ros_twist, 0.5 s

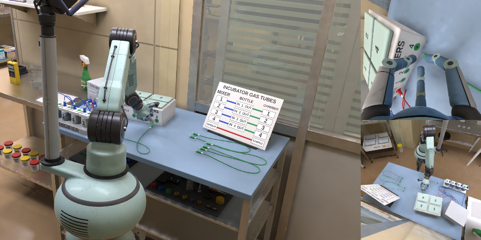R 587 144 69, 69 -9 -72, -71 8 -70, 22, tips 0 -19 146, 16 9 147, -16 9 147. Base. Camera -1013 -704 897, 84 35 -42, 41 -91 5

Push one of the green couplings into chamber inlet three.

twist: {linear: {x: 0.009, y: -0.001, z: -0.015}, angular: {x: 0.01, y: 0.01, z: -0.01}}
gripper: {position: 0.022}
thumb: {thumb_x: 0.000, thumb_y: 0.000, thumb_z: 0.000}
index: {index_x: 0.000, index_y: 0.000, index_z: 0.000}
middle: {middle_x: 0.000, middle_y: 0.000, middle_z: 0.000}
cmd_vel: {linear: {x: 0.000, y: 0.000}, angular: {z: 0.000}}
